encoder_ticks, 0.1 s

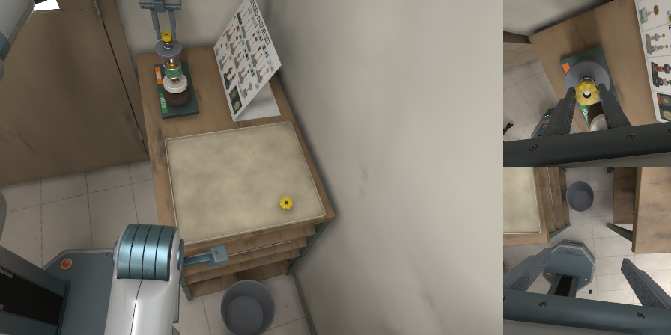R joints 98 34 -79 116 -77 100 -96, 507 -125 342, 0 0 -100, 0 -100 0, 128. L joints 42 90 -43 74 90 -89 73, 424 793 205, 0 0 -100, 100 -2 0, 41. Torso joints 778. Base. Camera 589 -253 1020, 11 51 -85, 99 -7 8
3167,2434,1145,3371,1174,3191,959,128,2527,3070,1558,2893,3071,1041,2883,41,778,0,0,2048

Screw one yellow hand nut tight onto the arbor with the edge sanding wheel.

3167,2434,1145,3371,1174,3191,959,128,2523,3067,1564,2888,3071,1038,2493,31,778,0,0,2048
